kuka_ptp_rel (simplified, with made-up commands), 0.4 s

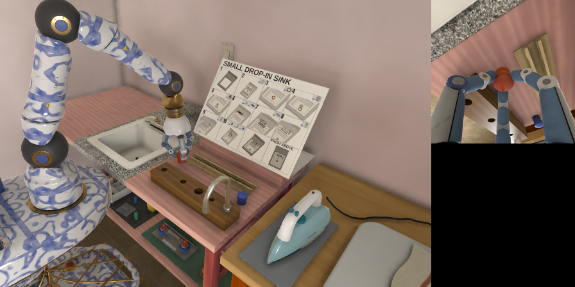R joints 32 10 12 120 -9 44 44, 415 -161 784, 7 -11 -99, 51 -85 13, 26, tips 0 -20 146, 19 11 146, -18 10 145. Torso joints 329. Base. Camera -183 -779 1340, 68 53 -51, 65 -76 6

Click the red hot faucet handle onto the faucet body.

PTP_REL {A1 -1.77, A2 -7.27, A3 3.45, A4 0.03, A5 5.42, A6 0.58, A7 -11.07}
GRIP(11.4)
